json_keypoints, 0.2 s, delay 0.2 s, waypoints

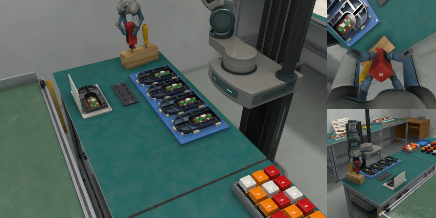R 381 -442 992, 0 0 -100, 12 -99 0, 50, tips 0 -34 157, 34 0 158, 0 35 157, -34 0 157. Base. Camera 936 941 1675, -37 -69 -62, -88 47 -1
{"arm": {"points": [380.9, -442.1, 1111.5, 376.4, -407.4, 991.5, 385.0, -476.9, 991.5], "thumb": [0.0, -34.4, 157.1], "index": [33.7, 0.0, 157.5], "middle": [0.0, 34.6, 157.2], "ring": [-34.3, 0.0, 157.2]}, "base": [0.0, 0.0, 0.000]}

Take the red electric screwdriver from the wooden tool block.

{"arm": {"points": [380.6, -442.1, 1110.6, 377.0, -413.5, 990.6, 384.0, -470.7, 990.6], "thumb": [0.0, -27.5, 157.1], "index": [25.4, 0.0, 157.5], "middle": [0.0, 28.0, 157.2], "ring": [-27.6, 0.0, 157.2]}, "base": [-0.9, 0.0, 0.000]}
